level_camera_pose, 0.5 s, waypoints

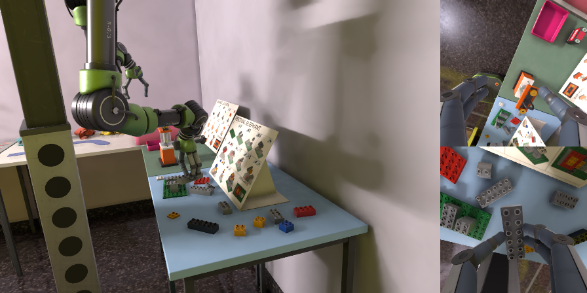R -135 380 1054, 3 100 -2, 65 -3 -76, 25, tips 0 -21 144, 12 22 146, -12 22 146. L -453 128 1640, 0 100 0, 82 0 57, 84, tips 0 51 146, 12 -50 147, -12 -50 147. Base. Camera 492, -2 26 97, 100 6 0
R466595513503600498565497424025t500500500i500500500m500500500 L387532660500600500582500557084t500500500i500500500m500500500 B500500500

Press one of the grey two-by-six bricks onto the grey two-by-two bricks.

R452595547505600500597496478010t500523490i500479492m500480493
